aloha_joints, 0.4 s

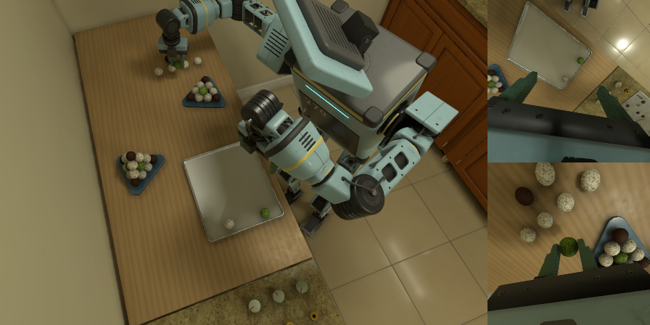R joints -35 70 64 101 79 -99 -51, 277 -645 94, 0 -2 -100, -69 73 -1, 33. L joints 122 7 -67 85 101 -115 83, 431 -3 325, 0 0 -100, 0 100 0, 110. Torso joints 460. Base. Camera 772 315 1151, -32 -35 -88, -74 68 -1
[2.123, 0.125, -1.167, 1.490, 1.761, -2.011, 1.451, 1.00, -0.619, 1.219, 1.123, 1.764, 1.384, -1.729, -0.884, 0.30, 0.460, 0.000, 0.000, 0.000]

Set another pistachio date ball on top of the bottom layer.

[2.123, 0.125, -1.167, 1.491, 1.761, -2.011, 1.451, 1.00, -0.599, 1.130, 1.141, 2.114, 1.418, -1.829, -0.641, 0.29, 0.460, 0.000, 0.000, 0.000]
